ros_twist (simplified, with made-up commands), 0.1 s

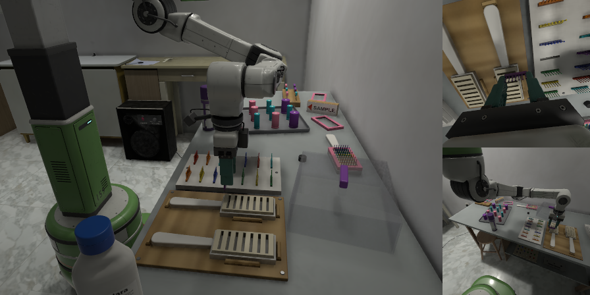R 603 -383 937, 0 1 -100, 0 100 1, 42. Base. Camera 690 -987 1314, -15 88 -45, 99 15 -3

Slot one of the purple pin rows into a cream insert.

twist: {linear: {x: 0.012, y: -0.215, z: 0.004}, angular: {x: 0.00, y: 0.00, z: 0.00}}
gripper: {position: 0.038}
cmd_vel: {linear: {x: 0.000, y: 0.000}, angular: {z: 0.00}}
